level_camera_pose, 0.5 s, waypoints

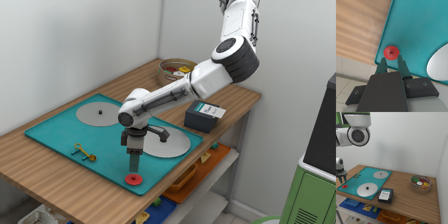R -28 821 1062, 0 100 0, 1 0 100, 32. Base. Camera 893, 5 50 86, 100 -10 0
R493705515500600500501500600032 B500500500

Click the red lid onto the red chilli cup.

R493717515500600500501500600032
